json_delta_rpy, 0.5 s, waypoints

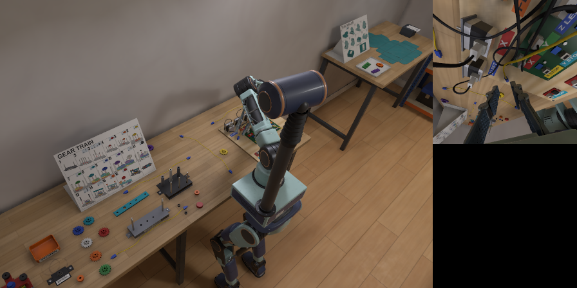R 439 -245 71, -13 55 -82, -76 -59 -28, 32. Base. Camera -479 892 1384, 49 -51 -71, -65 -76 9

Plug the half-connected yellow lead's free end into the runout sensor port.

{"arm": {"position": {"x": -7.4, "y": 7.3, "z": -27.5}, "rotation": {"roll": 3.0, "pitch": -3.6, "yaw": 1.8}}, "base": {"forward": 0.0, "left": 0.1, "turn_left": 0.0}}
